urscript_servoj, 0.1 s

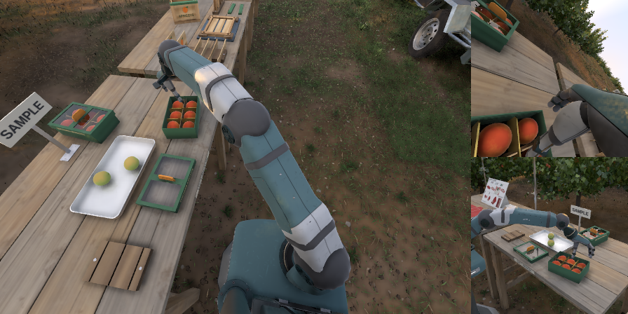R joints -46 50 47 44 -10, 576 553 111, 9 -6 -99, 58 81 1, 83, tips 15 -2 125, 21 95 125, 4 96 126. Torso joints 476. Base. Camera 9 186 594, 53 9 -84, 17 -98 0
servoj([-0.8080, 0.8757, 0.8262, 0.7765, -0.1769])
rq_move(36)
set_thumb([0.015, -0.002, 0.125])
set_index([0.021, 0.095, 0.125])
set_middle([0.004, 0.096, 0.126])
set_torso([0.476])
set_base([0.000, 0.000, 0.0000])

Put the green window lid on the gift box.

servoj([-0.7980, 0.7653, 1.0356, 0.6497, -0.0213])
rq_move(77)
set_thumb([0.015, 0.004, 0.124])
set_index([0.021, 0.083, 0.125])
set_middle([0.004, 0.084, 0.125])
